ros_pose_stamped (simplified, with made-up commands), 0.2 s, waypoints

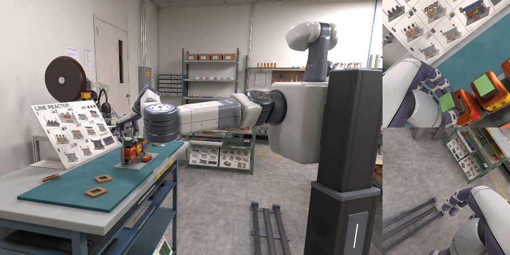R 468 -368 1125, 0 -1 -100, 100 0 0, 66, tips 15 6 125, 24 87 126, 6 87 126, -9 40 66, -21 39 60. L 406 632 982, 0 1 -100, -50 -87 -1, 23, tips 15 -28 124, 21 -65 125, 4 -66 125, -12 -59 122, -28 -61 109. Base. Camera -637 689 1223, 93 -31 -18, -31 -95 2
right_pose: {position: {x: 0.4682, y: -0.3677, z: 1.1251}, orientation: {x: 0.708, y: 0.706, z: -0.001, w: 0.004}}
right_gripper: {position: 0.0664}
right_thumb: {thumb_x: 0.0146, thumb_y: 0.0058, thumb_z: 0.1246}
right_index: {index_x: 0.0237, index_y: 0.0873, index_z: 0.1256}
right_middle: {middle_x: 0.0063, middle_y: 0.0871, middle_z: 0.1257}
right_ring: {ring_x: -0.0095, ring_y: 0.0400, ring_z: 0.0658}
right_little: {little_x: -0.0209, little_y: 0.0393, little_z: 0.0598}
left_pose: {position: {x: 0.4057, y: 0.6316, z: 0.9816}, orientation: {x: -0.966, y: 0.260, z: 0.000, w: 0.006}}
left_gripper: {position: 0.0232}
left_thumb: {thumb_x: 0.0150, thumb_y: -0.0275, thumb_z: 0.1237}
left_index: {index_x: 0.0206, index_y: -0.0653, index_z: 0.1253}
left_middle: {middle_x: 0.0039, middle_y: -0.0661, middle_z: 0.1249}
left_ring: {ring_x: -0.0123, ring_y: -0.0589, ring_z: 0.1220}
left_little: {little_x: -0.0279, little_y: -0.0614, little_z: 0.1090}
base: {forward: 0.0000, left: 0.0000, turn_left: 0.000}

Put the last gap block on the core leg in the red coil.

right_pose: {position: {x: 0.4682, y: -0.3679, z: 1.1250}, orientation: {x: 0.708, y: 0.706, z: -0.001, w: 0.004}}
right_thumb: {thumb_x: 0.0147, thumb_y: 0.0055, thumb_z: 0.1246}
right_index: {index_x: 0.0236, index_y: 0.0878, index_z: 0.1256}
right_middle: {middle_x: 0.0063, middle_y: 0.0871, middle_z: 0.1258}
right_ring: {ring_x: -0.0095, ring_y: 0.0400, ring_z: 0.0653}
right_little: {little_x: -0.0215, little_y: 0.0394, little_z: 0.0590}
left_pose: {position: {x: 0.4063, y: 0.6319, z: 0.9795}, orientation: {x: -0.966, y: 0.258, z: 0.000, w: 0.009}}
left_gripper: {position: 0.0083}
left_thumb: {thumb_x: 0.0169, thumb_y: -0.0422, thumb_z: 0.1193}
left_index: {index_x: 0.0201, index_y: -0.0553, index_z: 0.1224}
left_middle: {middle_x: 0.0041, middle_y: -0.0607, middle_z: 0.1231}
left_ring: {ring_x: -0.0123, ring_y: -0.0588, ring_z: 0.1220}
left_little: {little_x: -0.0278, little_y: -0.0614, little_z: 0.1090}
